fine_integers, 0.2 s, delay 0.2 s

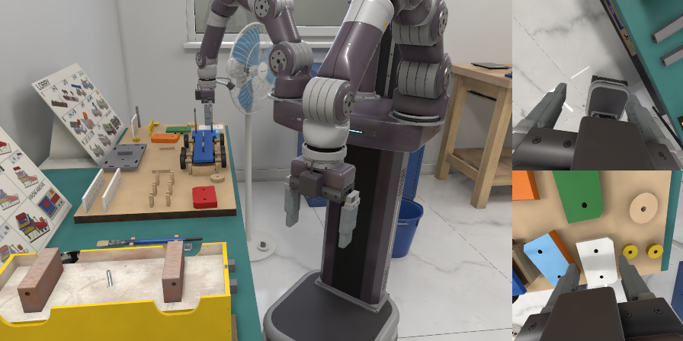R 24 -575 70, 0 0 -100, -71 -70 0, 63. L 523 184 125, 0 0 -100, 0 -100 0, 94. Base. Camera 1049 458 483, -72 -57 -40, -62 79 1
2372,-57491,7016,28966,-12082,65,6253,52346,18390,12466,-31408,-3,30,9400,0,0,0

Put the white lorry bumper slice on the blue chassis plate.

2348,-57590,5919,28967,-12064,78,6253,52345,18373,12474,-31416,0,16,9400,3,-7,6
